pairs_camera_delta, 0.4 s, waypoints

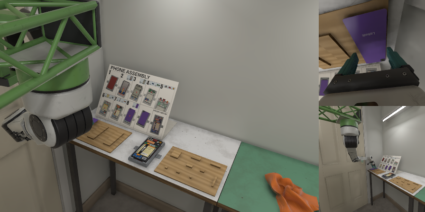R -391 78 1347, 12 65 75, -88 -28 39, 84. Base. Camera 1597, 6 -87 -50

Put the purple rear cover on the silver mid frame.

position x=-3 y=+7 z=+3 rotation rx=-0.2 ry=-0.3 rz=-0.4 | base forward=+0 left=+0 turn_left=+0.1
